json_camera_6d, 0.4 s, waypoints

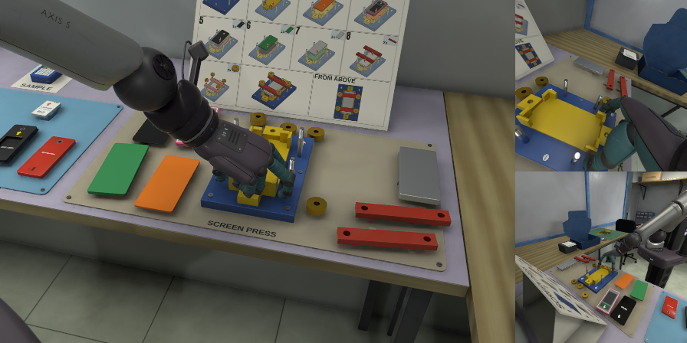R -9 15 730, 6 57 82, 96 18 -20, 86, tips 15 -3 124, 24 98 125, 6 97 125, -10 42 60, -22 40 54. Camera 503, 2 -78 -62
{"arm": {"position": [-0.009, 0.015, 0.730], "rotation": [0.257, -0.803, 0.538, 0.964, 0.176, -0.198], "gripper": 0.086, "thumb": [0.015, -0.003, 0.124], "index": [0.024, 0.098, 0.125], "middle": [0.006, 0.097, 0.125], "ring": [-0.010, 0.042, 0.060], "little": [-0.022, 0.040, 0.054]}}

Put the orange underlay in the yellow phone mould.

{"arm": {"position": [-0.009, 0.007, 0.725], "rotation": [0.257, -0.803, 0.538, 0.964, 0.176, -0.198], "gripper": 0.080, "thumb": [0.015, -0.001, 0.124], "index": [0.024, 0.094, 0.125], "middle": [0.006, 0.095, 0.125], "ring": [-0.010, 0.040, 0.065], "little": [-0.022, 0.040, 0.058]}}
